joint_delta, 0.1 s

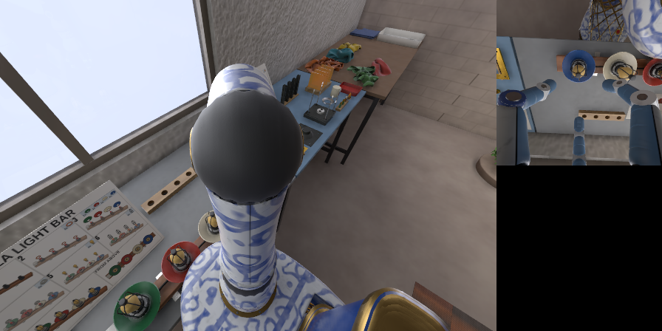R joints 48 -4 0 122 0 62 -109, 274 -237 1112, 0 -1 -100, 47 88 -1, 80, tips 0 -48 147, 41 24 147, -42 24 147. Torso joints 581. Base. Camera -12 90 1602, 40 -51 -76, -78 -62 0

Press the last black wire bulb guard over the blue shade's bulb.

done
